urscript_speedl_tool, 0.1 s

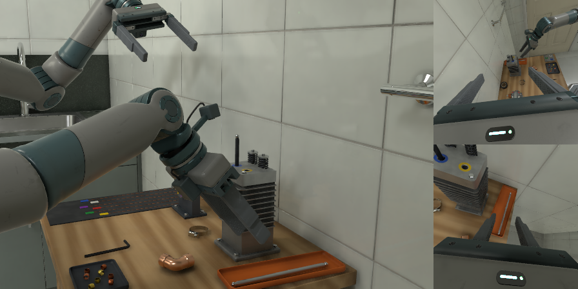R 57 303 728, 58 78 23, 52 -14 -84, 56. L -114 6 1110, 58 54 -61, -79 17 -59, 128. Camera 403, 0 21 98, 100 0 0

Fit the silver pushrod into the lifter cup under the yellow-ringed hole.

speedl(in_tool([-0.063, 0.005, 0.060, 0.04, -0.30, 0.47]), a=5) # right
rq_move(143) # right
speedl(in_tool([0.000, 0.000, 0.000, 0.00, 0.00, 0.00]), a=5) # left
rq_move(0) # left
